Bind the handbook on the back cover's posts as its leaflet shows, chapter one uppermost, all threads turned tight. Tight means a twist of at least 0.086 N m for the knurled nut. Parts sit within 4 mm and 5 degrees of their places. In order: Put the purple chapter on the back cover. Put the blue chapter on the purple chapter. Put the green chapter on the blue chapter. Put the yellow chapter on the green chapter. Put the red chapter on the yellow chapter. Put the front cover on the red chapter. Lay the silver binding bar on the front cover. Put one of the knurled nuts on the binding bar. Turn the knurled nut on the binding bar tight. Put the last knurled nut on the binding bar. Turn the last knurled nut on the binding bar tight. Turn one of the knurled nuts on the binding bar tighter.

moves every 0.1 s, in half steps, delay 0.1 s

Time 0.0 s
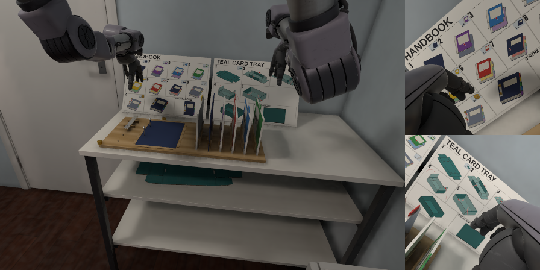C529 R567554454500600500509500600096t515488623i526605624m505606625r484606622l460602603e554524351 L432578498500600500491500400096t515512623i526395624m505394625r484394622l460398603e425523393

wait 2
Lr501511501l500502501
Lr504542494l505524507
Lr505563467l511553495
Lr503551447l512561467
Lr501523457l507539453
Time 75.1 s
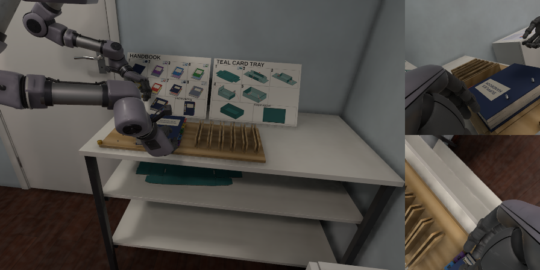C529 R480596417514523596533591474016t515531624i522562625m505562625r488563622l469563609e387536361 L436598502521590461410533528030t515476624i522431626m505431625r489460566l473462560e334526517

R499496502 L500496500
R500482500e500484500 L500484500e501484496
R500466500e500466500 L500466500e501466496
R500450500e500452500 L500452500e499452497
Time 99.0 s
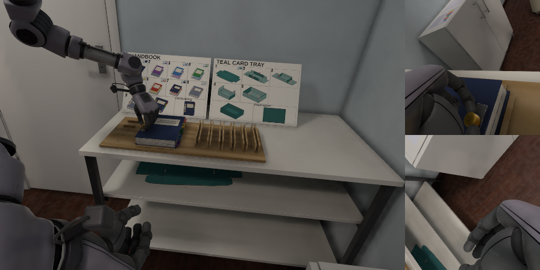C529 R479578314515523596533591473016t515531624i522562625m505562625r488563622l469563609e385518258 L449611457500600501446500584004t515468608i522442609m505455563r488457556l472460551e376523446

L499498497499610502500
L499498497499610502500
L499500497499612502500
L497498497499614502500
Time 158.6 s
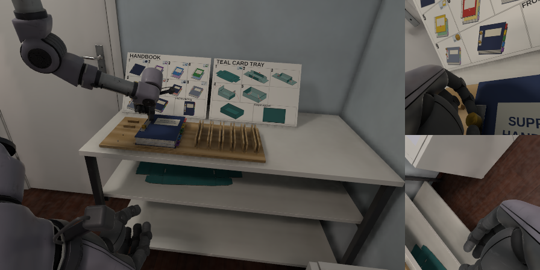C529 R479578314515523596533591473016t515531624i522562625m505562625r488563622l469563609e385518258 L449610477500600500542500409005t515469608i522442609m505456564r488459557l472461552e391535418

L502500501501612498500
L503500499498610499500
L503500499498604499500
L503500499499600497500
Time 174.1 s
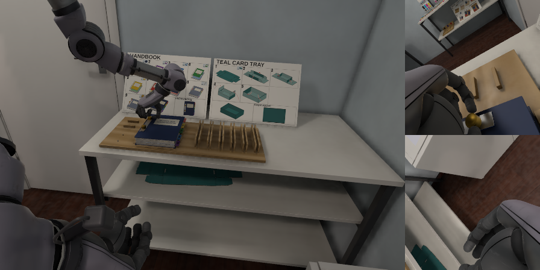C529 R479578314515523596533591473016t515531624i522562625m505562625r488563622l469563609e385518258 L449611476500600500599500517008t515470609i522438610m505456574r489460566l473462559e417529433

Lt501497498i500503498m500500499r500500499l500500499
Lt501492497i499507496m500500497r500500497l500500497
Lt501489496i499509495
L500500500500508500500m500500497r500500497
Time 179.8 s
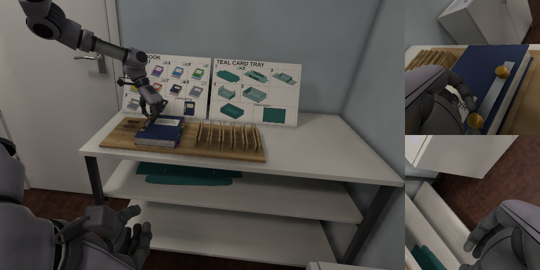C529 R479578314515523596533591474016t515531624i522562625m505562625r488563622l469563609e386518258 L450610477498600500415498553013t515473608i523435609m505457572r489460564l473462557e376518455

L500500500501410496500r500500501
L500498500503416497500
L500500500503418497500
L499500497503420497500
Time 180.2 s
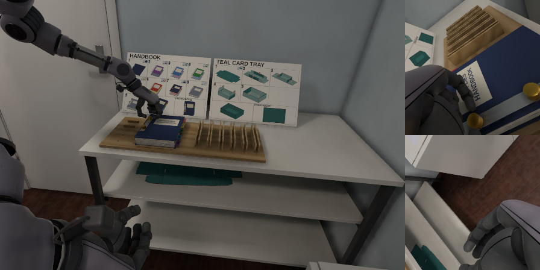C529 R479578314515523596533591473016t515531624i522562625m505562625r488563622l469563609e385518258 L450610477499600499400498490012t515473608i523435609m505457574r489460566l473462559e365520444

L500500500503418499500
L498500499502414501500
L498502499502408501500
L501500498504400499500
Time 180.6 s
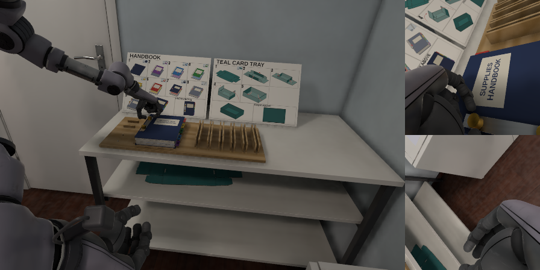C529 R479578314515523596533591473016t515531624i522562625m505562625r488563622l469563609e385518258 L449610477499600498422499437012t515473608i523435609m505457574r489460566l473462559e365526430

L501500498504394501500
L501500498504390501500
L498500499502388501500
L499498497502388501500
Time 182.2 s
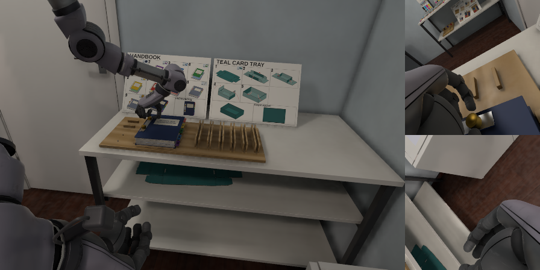C529 R479578314515523596533591473016t515531624i522562625m505562625r488563622l469563609e385518258 L449611475500600500599500516012t515473608i523435609m505457574r489460566l473462559e418529433

L500500500t500495500i499505500
hold
Li499505500
Lt500502500i500501500
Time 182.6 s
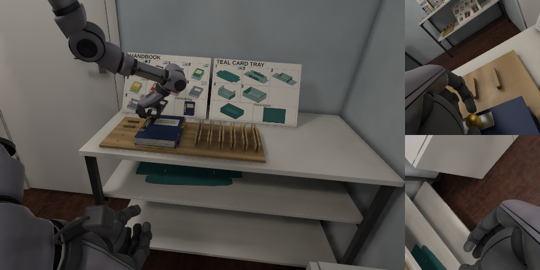C529 R479578314515523596533591473016t515531624i522562625m505562625r488563622l469563609e385518258 L449611476500600500599500516007t515470608i522439610m505457574r489460566l473462559e418529433

Lt501498498i500503498m500500499r500500499l500500499
Lt501493497i499506496m500500497r500500497l500500497
Lt501489496i499509495
L500500500500506500500m500500497r500500497
L497500501501544498500t501489496i499510496m500500497r500500497l500500498
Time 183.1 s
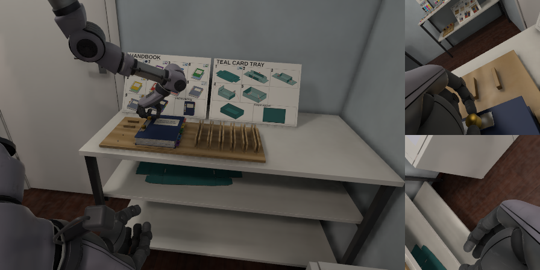C529 R479578314515523596533591473016t515531624i522562625m505562625r488563622l469563609e385518258 L449611476499600500599501516005t515469608i522442608m505457571r489460563l473462557e418529432

L497500501501588498500t502489496i499510495m500500497l500500498
L496500501500610500500i499511495m500500497r500500497l500500498
L497500501500614500500m500500497r500499497l500500498
L497500501500614500500
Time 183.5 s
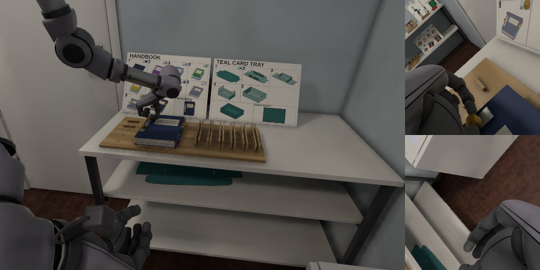C529 R479578314515523596533591473016t515531624i522562625m505562625r488563622l469563609e385518258 L449610476500600500594500466004t515469608i522442609m505457568r489460560l473462555e409533425

L497502501500616500500m500500497r500499498l500499498
L497502501501614498500
L499502502501612498500t502488495m500499498r500499498l500499498
L499502502501610498500
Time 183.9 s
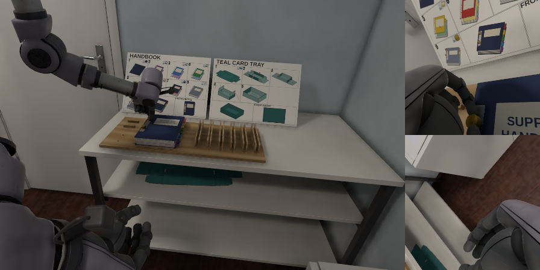C529 R479578314515523596533591473016t515531624i522562625m505562625r488563622l469563609e385518258 L449610477500600500532500405004t515469608i522442609m505457564r488458557l473461552e385535418

L499500502501612498500
L499500502499610497500m500499499r500499500l500499499
L500500500498606499500
L500500500498602499500
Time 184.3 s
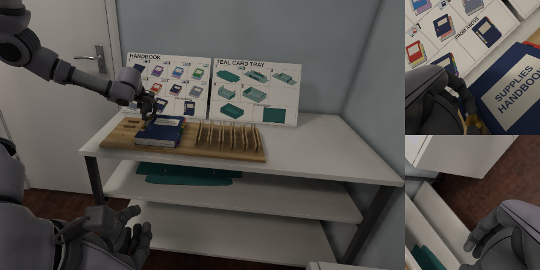C529 R479578314515523596533591473016t515531624i522562625m505562625r488563622l469563609e385518258 L449610477500600500457500410005t515469608i522442609m505455563r488457556l472461551e369530424

L500502500498598499500
L500502500499590497500
L499502502498584499500
L499502502500580500500
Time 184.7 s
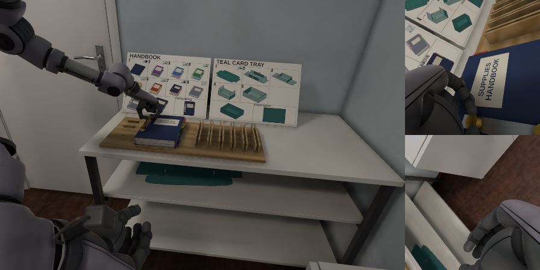C529 R479578314515523596533591473016t515531624i522562625m505562625r488563622l469563609e385518258 L450611477500600500413500450005t514469608i522442609m505455563r488457556l472460551e364525432

L500502500500582500500
L500500500497580501500
L500500500497588501500
L501500498497592501500
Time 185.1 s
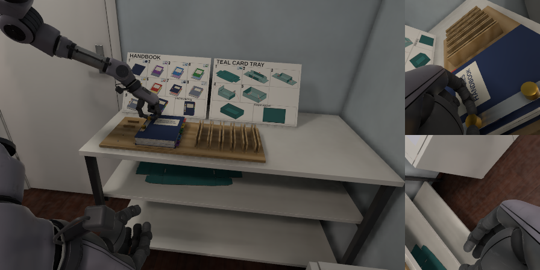C529 R479578314515523596533591473016t515531624i522562625m505562625r488563622l469563609e385518258 L450611477500600501400500506005t515469608i522442609m505455563r488457556l472460551e366519446

L501500498497596501500
L501500498497600501500
L501500498498604499500
L501500498497608501500
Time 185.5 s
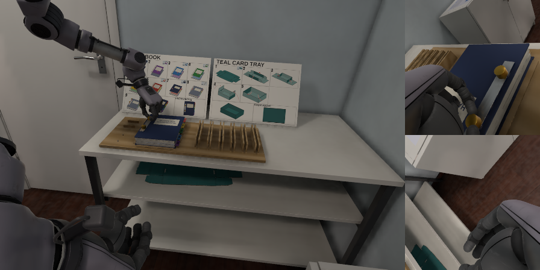C529 R479578314515523596533591473016t515531624i522562625m505562625r488563622l469563609e385518258 L450611476500600501432499574005t514468608i522442609m505455563r488457556l472460551e384519455

L499500497499610502500
L499500497499610502500
L499500497499610502500
L499500497499612502500
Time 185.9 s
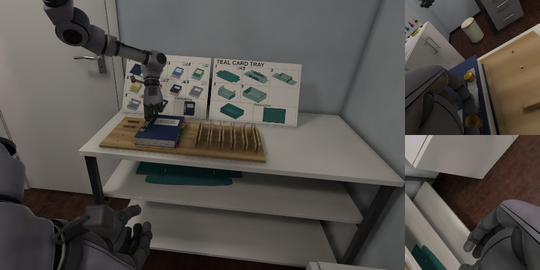C529 R479578314515523596533591473016t515531624i522562625m505562625r488563622l469563609e385518258 L450611476501600500503500600005t514468608i522442609m505455563r488457556l472460551e407522451

L497500497501616503500
L497500497501608503500
L499500497501570503500
L501500498501528503500
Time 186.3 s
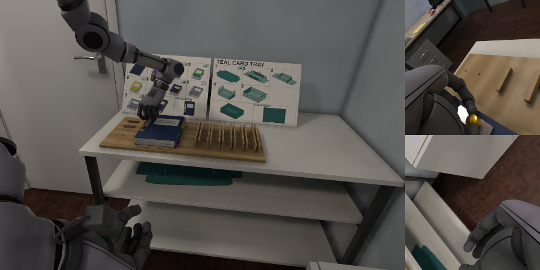C529 R479578314515523596533591473016t515531624i522562625m505562625r488563622l469563609e385518258 L449611476501600500567500575005t514469608i522442609m505455563r488457556l472460551e418524444

hold
hold
L501498498500496500500t502491496i499508495
L501498498500492500500t501497499i500503499
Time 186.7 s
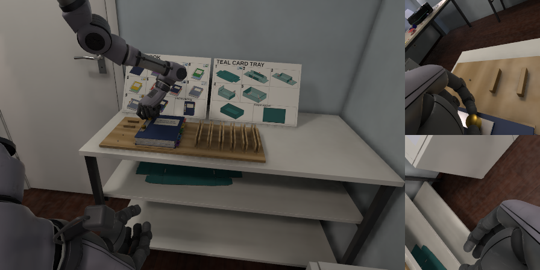C529 R479578314515523596533591473016t515531624i522562625m505562625r488563622l469563609e385518258 L449611476500600500575500566005t515469608i522442609m505455563r488457556l472460551e420525442

L501496498500478500500t500501500i500499500
L501496498500458500500
L502498501500428500500t500501500i500499500
L501500503500400500500i500499500
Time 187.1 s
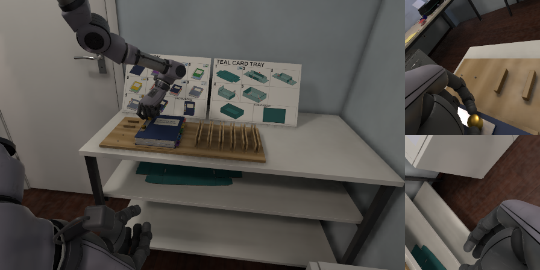C529 R479578314515523596533591473016t515531624i522562625m505562625r488563622l469563609e385518258 L450610475500600500564500577008t515470609i522441610m505455563r488457556l472460551e418524444

L501500504500386500500t500503500i500497500
L499500504499386497500t501504500i501493500m500501503r500501503l500501502
L501500503499386497500t501503500i501495500m500500506r500501505l501502505
L501498504499388497500t501500500m500500506r500501505l501502506
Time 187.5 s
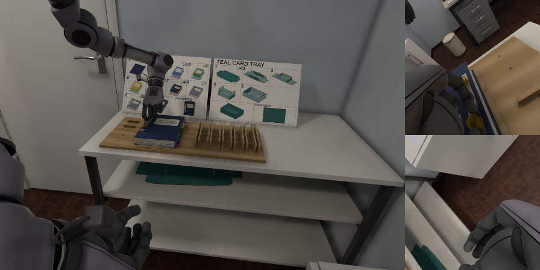C529 R479578314515523596533591473016t515531624i522562625m505562625r488563622l469563609e385518258 L450610476499600501495499600012t515473609i522437610m505455563r488457557l472460551e403522452

L499498504499386497500m500500506r500501505l500501505
L497500503499386497500m500501505r500501504l500500504
L497500501501390498500m500501504r500502504
L499500502501394496500
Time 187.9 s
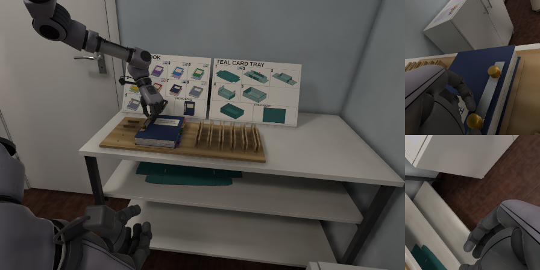C529 R479578314515523596533591473016t515531624i522562625m505562625r488563622l469563609e386518258 L450610477498600500419499558013t516473609i523434610m505456572r489459564l473462558e375518454

L499500502501400496500m500500501l500500501
L498500499501410496500m500500501
L500498500503418497500
L500498500503420499500
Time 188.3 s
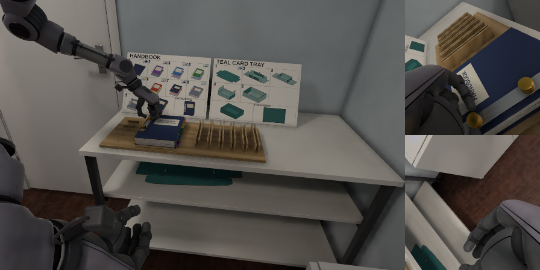C529 R479578314515523596533591473016t515531624i522562625m505562625r488563622l469563609e385518258 L449610477499600499400499501013t516473609i523434610m505456574r489460566l473462559e365519447

L500500500503418499500
L500500500503416499500
L499502497503412499500
L498502499504404499500
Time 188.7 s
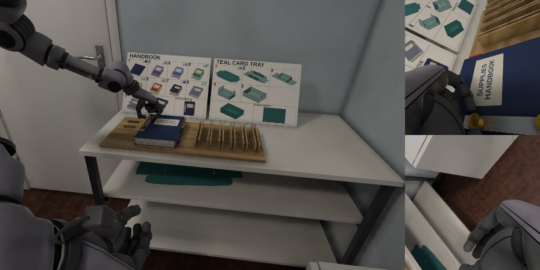C529 R479578314515523596533591473016t515531624i522562625m505562625r488563622l469563609e385518258 L449610477500600498420499440013t516473609i523434610m505457574r489460566l473462560e365526430

L500500500504396501500
L500498500504390501500
L501498498502388501500
L499500497502386501500
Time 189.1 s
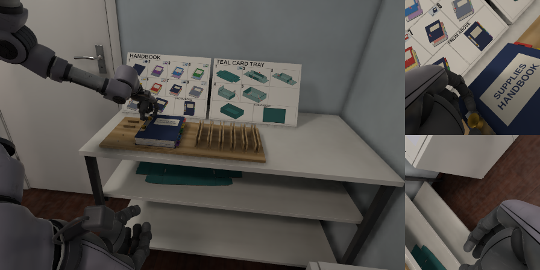C529 R479578314515523596533591473016t515531624i522562625m505562625r488563622l469563609e385518258 L449610477500600499472499404013t516473609i523434610m505457574r489460566l473462560e372531421

L499500497501386503500
L501500498501384503500
L501500496501384504500
L501502496501392504500
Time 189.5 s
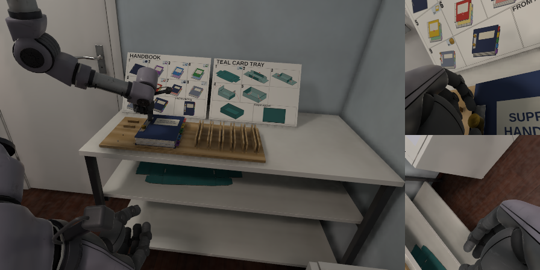C529 R479578314515523596533591473016t515531624i522562625m505562625r488563622l469563609e385518258 L448610476502600500559499419013t516473609i523434610m505457574r489460566l473462560e397535420

L503502499501428504500
L500500500
L498500499499494502500
hold
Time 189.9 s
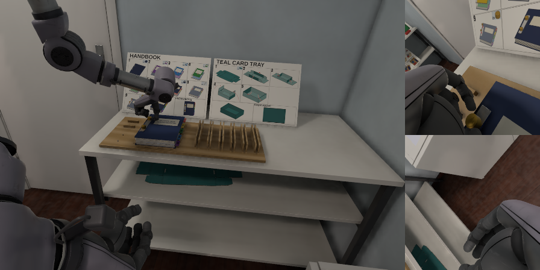C529 R479578314515523596533591473016t515531624i522562625m505562625r488563622l469563609e385518258 L448611476500600500587500450013t516473609i523434610m505457574r489460566l473462560e405534423

Lt500499500i500502500
Lt500495500i500505500
Li500505500
Li500505500
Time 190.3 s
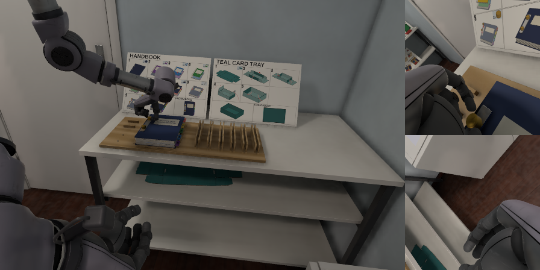C529 R479578314515523596533591473016t515531624i522562625m505562625r488563622l469563609e385518258 L449611476500600500587500450010t516472609i522436610m505457574r489460566l473462560e406534423

Lt500502500i500505500
Li500503500
Lt501495497i500506496m500500499r500500499l500500499
Lt501486494i499510493m500500497r500500497l500500497
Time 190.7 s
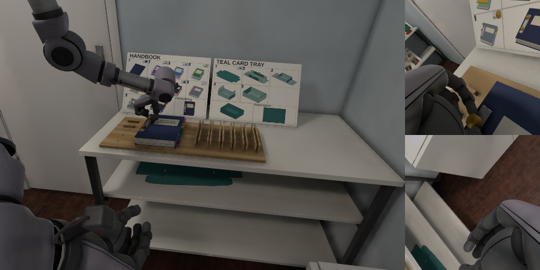C529 R479578314515523596533591473016t515531624i522562625m505562625r488563622l469563609e385518258 L448611476500600500587500450008t515472609i522442610m505457574r489460566l473462560e406534423

L500500500500504500500
L500500500500536500500t501490497i499508497m500500497r500500497
L499500502500574500500i499508496m500500497r500500497l500500498
L499500502500596500500t503490496i499510495m500500497l500500498
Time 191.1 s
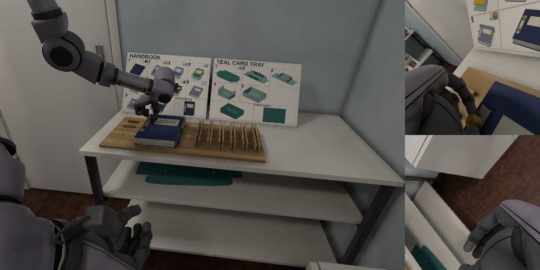C529 R479578314515523596533591473016t515531624i522562625m505562625r488563622l469563609e385518258 L449611476500600500578500437005t514469608i522442610m505456571r489460562l473462557e400535420

L499502502500602500500t503488495i499511494m500500497r500500497l500500498
L499502502500600500500t503486493i499513492m500500497r500499497l500500498
L499500502500602500500t504484493i499515491m500500497l500499498
L499500502501598498500t504482492i499516490m500500497r500499498l500499498
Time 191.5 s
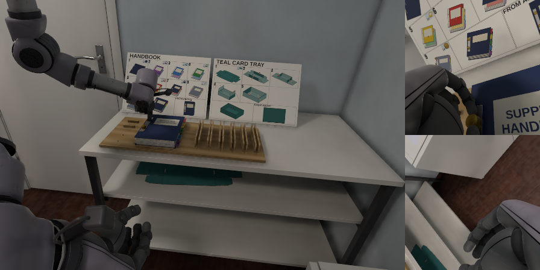C529 R479578314515523596533591473016t515531624i522562625m505562625r488563622l469563609e385518258 L449611477499600500517500402004t514469608i522442610m505456567r489460558l473462554e382534418

L499500502499596497500t505481491i499517489m500500497r500499498l500499498
L499500502498594499500t504481491m500499498
L499500502500594500500m500499498r500499499l500499499
L500500500500590500500
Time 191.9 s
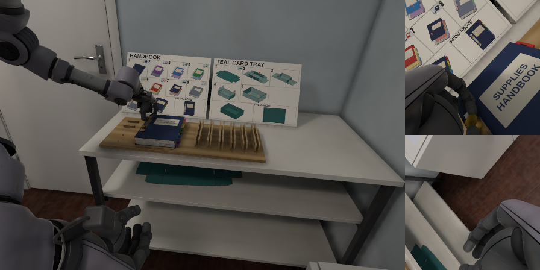C529 R479578314515523596533591473016t515531624i522562625m505562625r488563622l469563609e385518258 L449611477499600500451500413004t514468608i522442610m505456563r488459556l473461552e368529425

L500500500498588499500
L499500502498586499500
L499500502498582499500
L499502502500582500500
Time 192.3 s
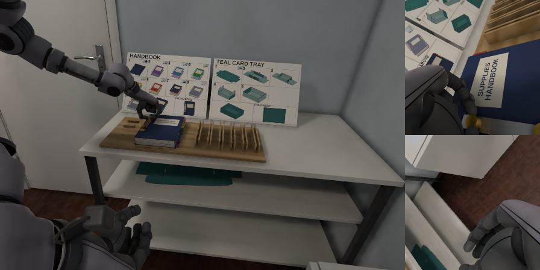C529 R479578314515523596533591473016t515531624i522562625m505562625r488563622l469563609e385518258 L450611477500600500410500457004t513468608i522442610m505455563r488458556l472460551e364524436

L499502502500580500500
L500502500499582502500
L500502500497586501500
L500500500497586501500
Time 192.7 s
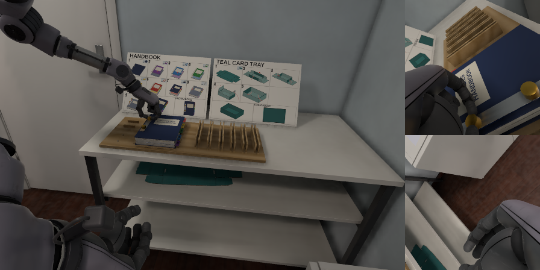C529 R479578314515523596533591473016t515531624i522562625m505562625r488563622l469563609e385518258 L450611477500600501400500507004t514468608i522442610m505455563r488458556l472460551e366519446

L501500498498588499500
L501500498498590499500
L501500498497594501500
L501500498499596502500
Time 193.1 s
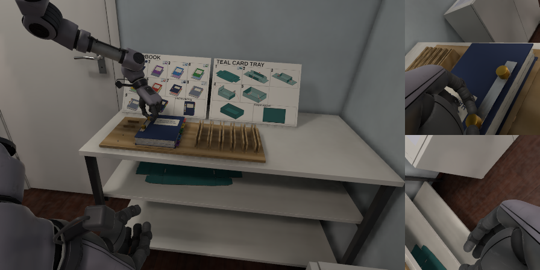C529 R479578314515523596533591473016t515531624i522562625m505562625r488563622l469563609e385518258 L450611476501600501428500569005t515468608i522442610m505455563r488458556l472460551e382519455

L499500497499598502500
L499502497499598502500t504482491i499518488r500499500l500499499
L497502497499602502500
L497502497499604502500
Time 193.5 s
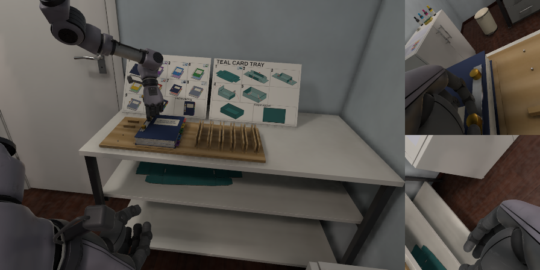C529 R479578314515523596533591473016t515531624i522562625m505562625r488563622l469563609e385518258 L450611476501600500488500599005t517469608i522442610m505455563r488457556l472460551e403522452

L494500498501602503500
L494500498501604503500
L494500498501602503500
L496500499501576503500
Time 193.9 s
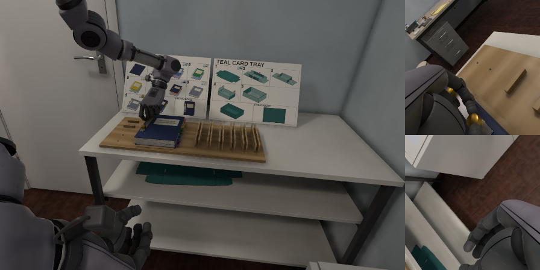C529 R479578314515523596533591473016t515531624i522562625m505562625r488563622l469563609e385518258 L450611475501600500557500582005t518469608i522442610m505455563r488457556l472459550e418524444

L498500499501534503500
hold
Lt499481490i499518487
Lt499483492i499517489
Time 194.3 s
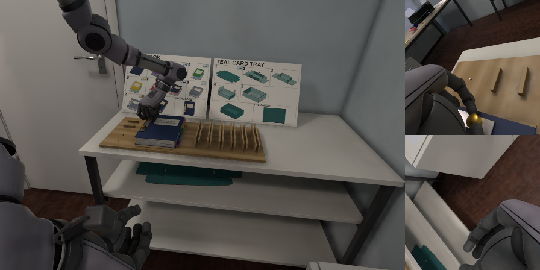C529 R479578314515523596533591473016t515531624i522562625m505562625r488563622l469563609e385518258 L450611475500600500575500567005t519469609i522442610m505455563r488457556l472459550e420525442

L498500499500498500500t499492497i499508496
L498500499500492500500t501500500i500500501
L498496499500488500500t500501500i500499500
L501492498500486500500
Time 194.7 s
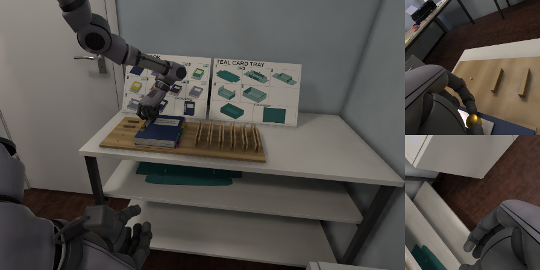C529 R479578314515523596533591473016t515531624i522562625m505562625r488563622l469563609e385518258 L449610475500600500571500570007t520470609i522441611m505455563r488457556l472459550e419525443

L500484494500474500500t500501499i500499499
L498478487500458500500t500502500i500498500
L497480476500442500500t500505500i501493500m500500502r500501501l500501501
L497490463500430500500t498504500i501493500m500501506r500501505l500501504
